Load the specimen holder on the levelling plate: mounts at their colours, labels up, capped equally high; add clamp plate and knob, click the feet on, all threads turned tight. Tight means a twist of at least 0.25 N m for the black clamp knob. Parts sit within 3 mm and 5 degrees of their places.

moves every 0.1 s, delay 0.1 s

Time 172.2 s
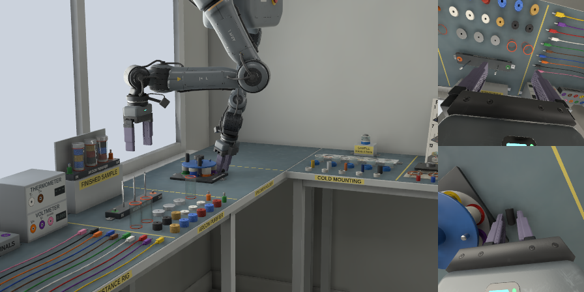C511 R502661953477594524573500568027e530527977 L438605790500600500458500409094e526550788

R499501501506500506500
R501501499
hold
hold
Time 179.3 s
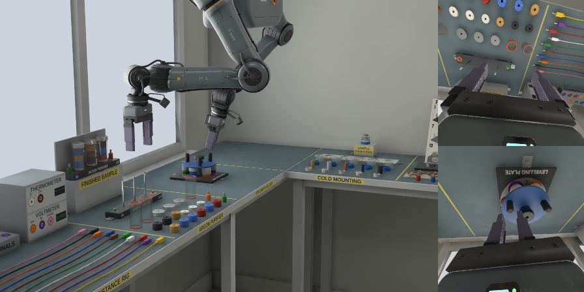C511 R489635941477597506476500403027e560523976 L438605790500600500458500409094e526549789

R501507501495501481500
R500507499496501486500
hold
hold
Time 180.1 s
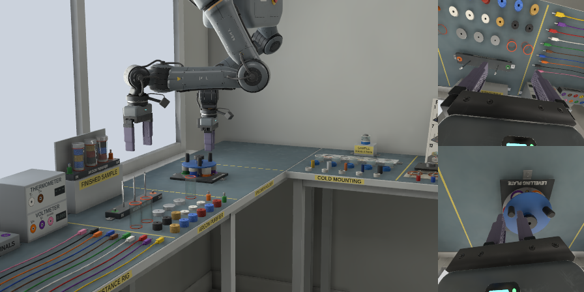C511 R489637941500600500475500403027e549531973 L437605790500600500458500409094e526549789

hold
hold
hold
hold
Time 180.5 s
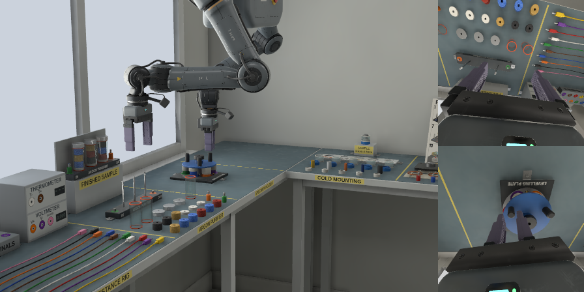C511 R490637941500600500475500403018e549531973 L438605790500600500458500409094e526549789

hold
hold
hold
R500502500
R499506500e497501500
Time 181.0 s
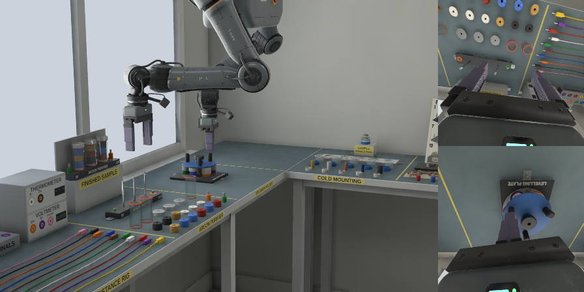C511 R490637941500600500475500403000e549531973 L438605790500600500458500409094e526549789

R499508500e496501500
R499508500
R500508500
R501508500
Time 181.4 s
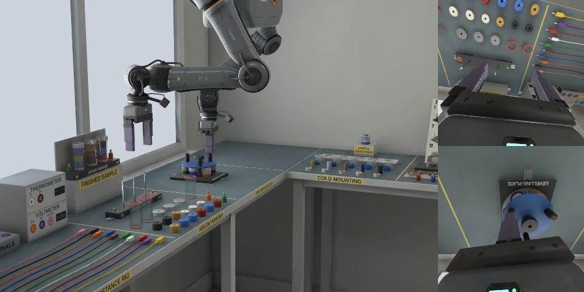C511 R489640941500600500475500403000e547531972 L438605790500600500458500409094e526549789

R500511500
R501515500
R501516500
R501517500
hold
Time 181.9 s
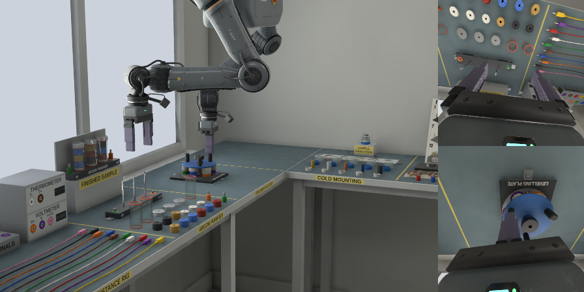C511 R489640941500600500476500403000e547532972 L438605791500600500458500409094e526549789

hold
R500505500
R496495499
R482492498
R466493498
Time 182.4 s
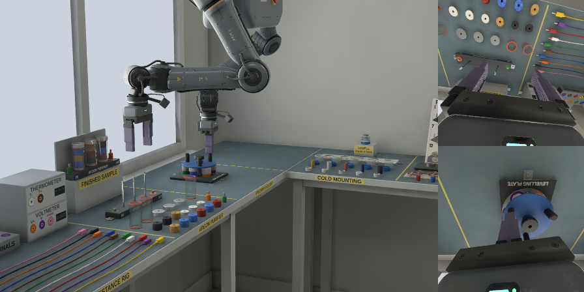C511 R489640940501600500475500403000e547532972 L438605790500600500459500409094e526550789

R459497496
R459499496
R469502498
R479505499
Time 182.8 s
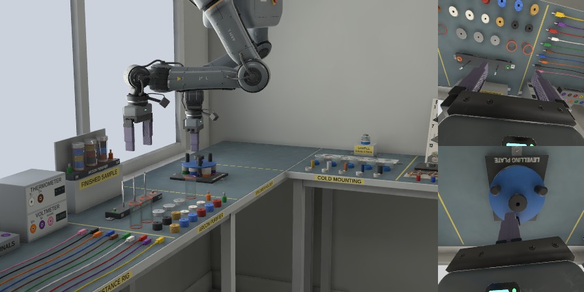C511 R473638939500600500475500403000e536537968 L438604790500600500458500409094e526549788

R490508499
R497508499
R501508500
R501510500
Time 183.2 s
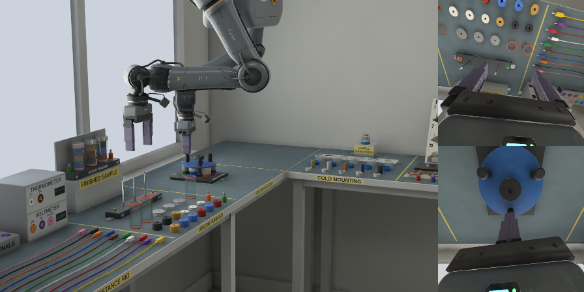C511 R467640939500600500475500403000e531539965 L438605790500600500458500409094e526549789

R501513500
R501516500
hold
R501517500
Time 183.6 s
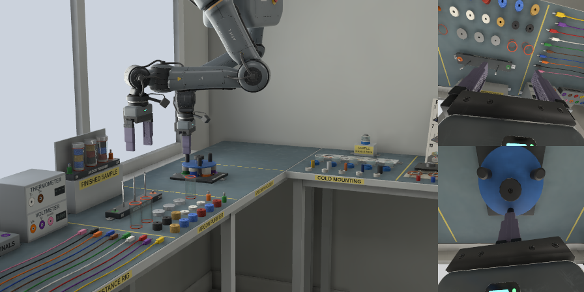C511 R467640939500600500476500403000e530539965 L438605791500600500458500409094e526549789

hold
hold
R501505499
R503495497
R511492485e508497503
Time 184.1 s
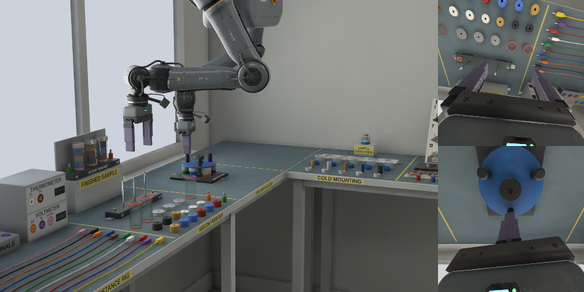C511 R467640938501600500475500403000e530540965 L437605790500600500459500409094e526550789

R519493474
R523498467
R522500467
R518503474
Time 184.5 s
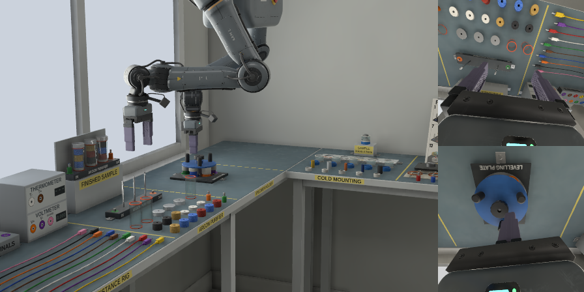C511 R476638925500600500475500403000e536541964 L438604790500600500458500409094e526549789

R512506482
R506507491
R502508498
R500508501
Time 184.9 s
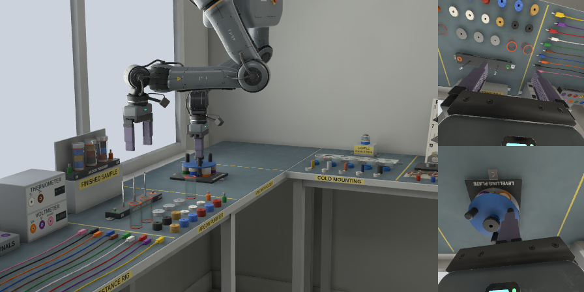C511 R480640920500600500475500403000e538542962 L438604790500600500458500409094e526549789

R500511501
R500513501
R500516501
R500517501
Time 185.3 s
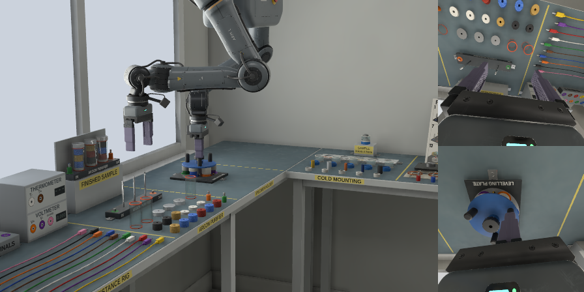C511 R480640920500600500476500403000e538542962 L438605791500600500458500409094e526549789

hold
hold
R500512501
R500506501
R500501501
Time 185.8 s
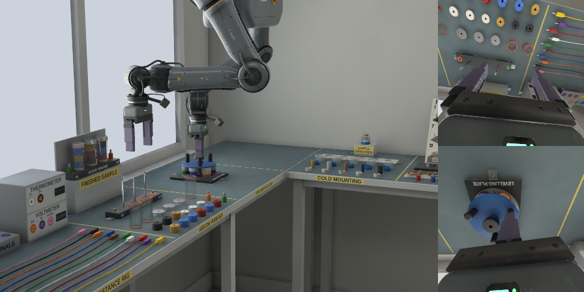C511 R480640920500600500475500403000e538542962 L438605790500600500459500409094e526549789

R500497501
R499496501
R499497501
hold
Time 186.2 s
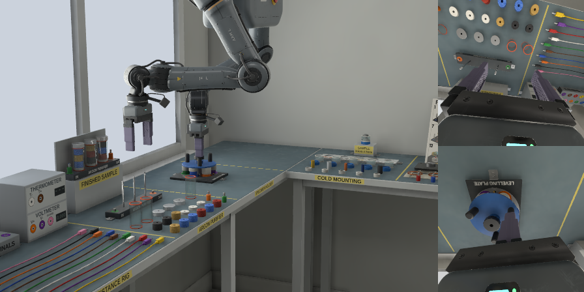C511 R480639920500600500475500403000e538542962 L438604790500600500458500409094e526549789

hold
R500500500500500500527
hold
hold
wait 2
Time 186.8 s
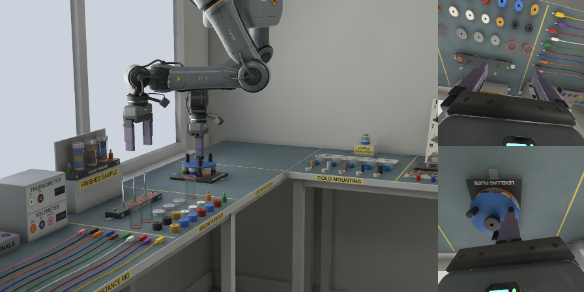C511 R480639920500600500475500403000e538542962 L438604790500600500458500409094e526549789

hold
R500501500
R500504500
R500508500
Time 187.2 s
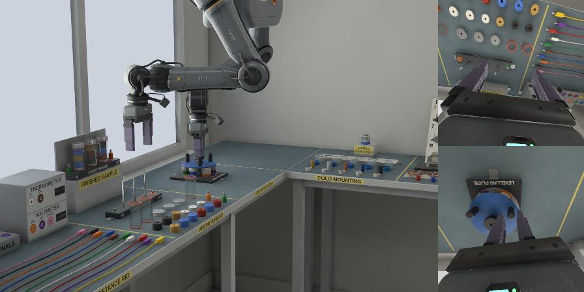C511 R480639920500600500475500403027e538542962 L438604790500600500458500409094e526549789

R500509499
R500508499
R500505500
hold
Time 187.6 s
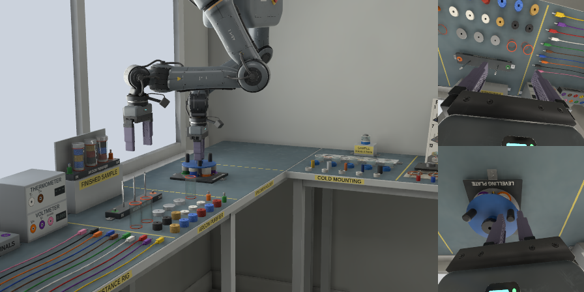C511 R480643920500600500475500403027e538543961 L438605790500600500458500409094e526549789

hold
hold
R500500500500500500473
hold
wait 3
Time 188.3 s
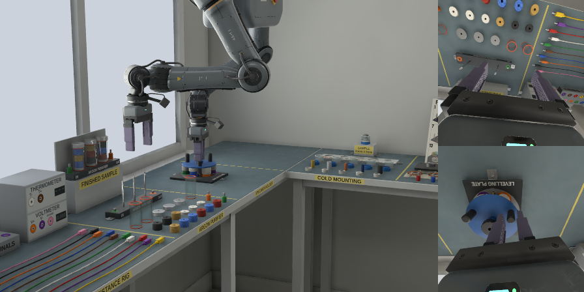C511 R480643920500600500475500403027e538543961 L438605790500600500458500409094e526549789

hold
hold
R500499500
R500498500
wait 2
R499499500500500500512
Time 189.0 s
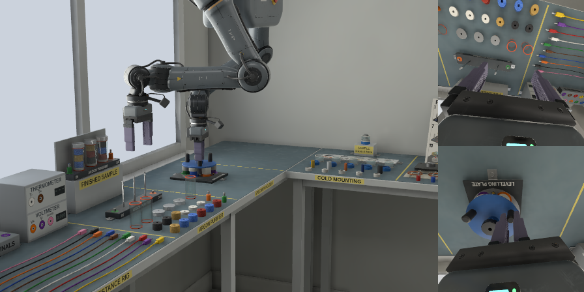C511 R480643920500600500475500403015e538543962 L438605790500600500458500409094e526549789

R499500500
hold
R500498500
R499491502
R497484506e498495507
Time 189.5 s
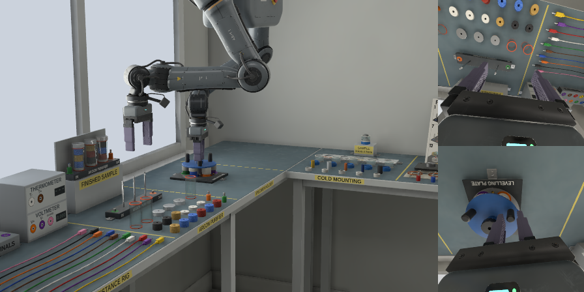C511 R479642920500600500475500403027e538543962 L438605790500600500458500409094e526549789

R489487516e494494509
R482494526e490494508
R479498531
R479500531
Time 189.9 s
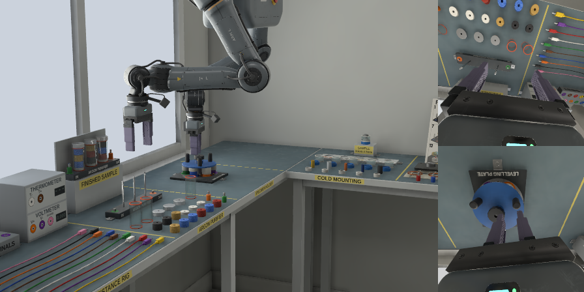C511 R475638927500600500475500403027e536540965 L438605790500600500458500409094e526550789

R483504525
R488507517
R494511509
R499514503
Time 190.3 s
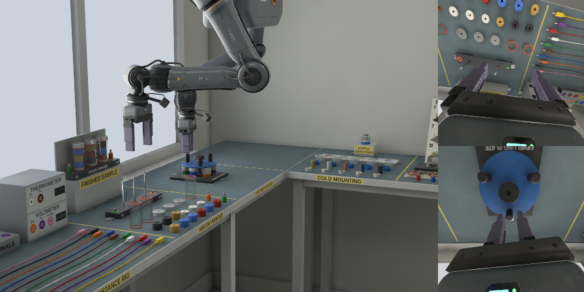C511 R467639938500600500475500403027e531539966 L438605790500600500458500409094e526549789

R500510500
hold
R500500500
hold
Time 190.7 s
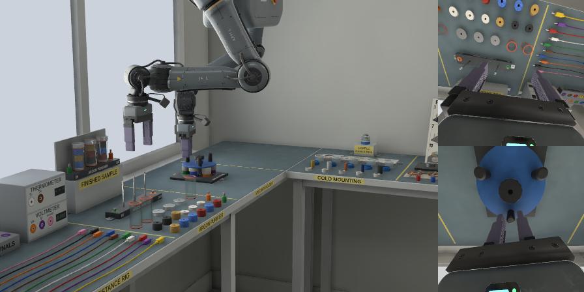C511 R467643939500600500475500403027e530540965 L438605790500600500458500409094e526549789

R501500500500500500473
R500500500
hold
hold
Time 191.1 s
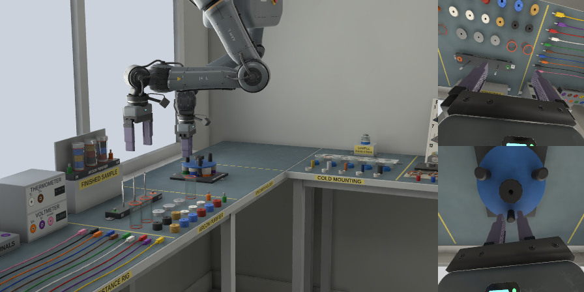C511 R467643939500600500475500403023e530540965 L438605790500600500458500409094e526549789

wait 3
R500499500
R500498500
hold
R500498500
hold
hold
R500499500500500500511
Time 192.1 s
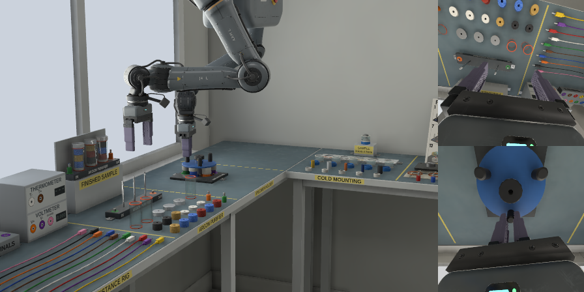C511 R467643939500600500475500403015e530540965 L438605790500600500458500409094e526549789

R500500500
R500500500
R500498500
R502490500
R507483501
R520487502
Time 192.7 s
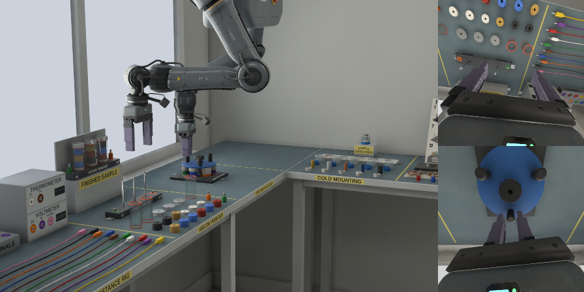C511 R467641939500600500475500403026e531539965 L438605790500600500458500409094e526549789

R533495503
R538499503
R537500503
R530503503
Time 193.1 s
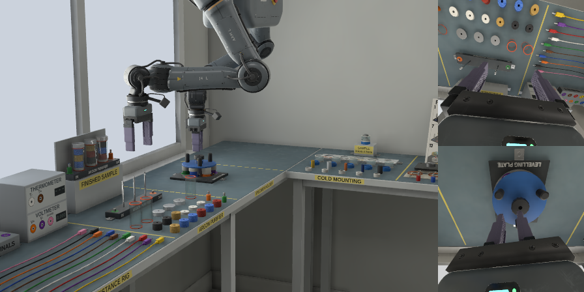C511 R482637940500600500475500403026e544534971 L438605790500600500458500409094e526549789

R522507502
R511512501
R504515500
R500510500
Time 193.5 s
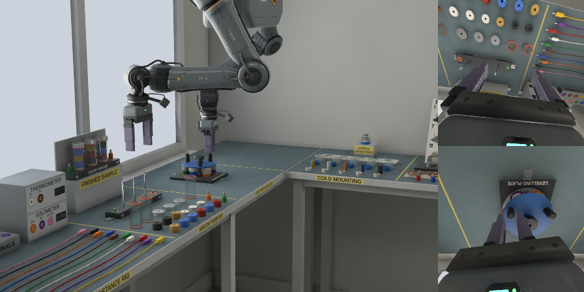C511 R489640941500600500475500403026e548532972 L438605790500600500458500409094e526549789

hold
hold
hold
hold
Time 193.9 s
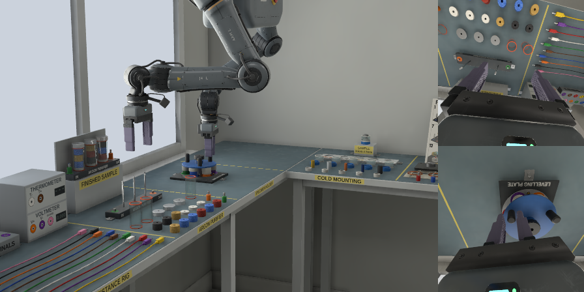C511 R490643941500600500475500403026e548533971 L438605790500600500458500409094e526549789

hold
R500500500500500500473
hold
hold
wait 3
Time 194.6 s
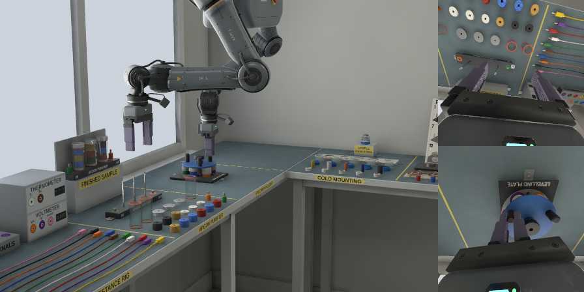C511 R489643941500600500475500403016e548533971 L438605790500600500458500409094e526549789

R500499500
R500498500
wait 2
R500499500500500500529
R500500500
hold
R500498500
R500486500e500493507
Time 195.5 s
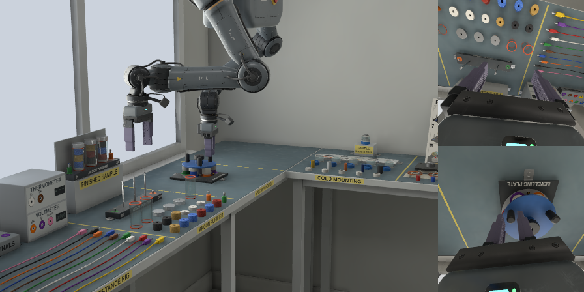C511 R489643941500600500475500403035e548533971 L438605790500600500458500409094e526549789

R501472500e502487511
R506461499
R514457494
R524461489
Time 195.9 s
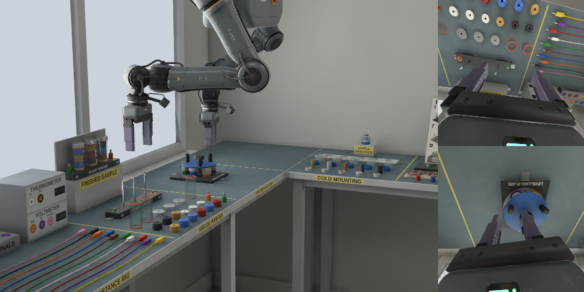C511 R491629940499600500475500403044e550528975 L437605790500600500458500409094e526549789

R531467486
R530476487
R524484489
R513492493
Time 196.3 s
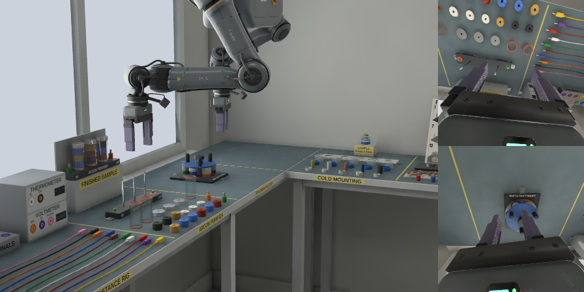C511 R503616935500600500475500403044e557519979 L438605790500600500458500409094e526549789

hold
hold
hold
hold
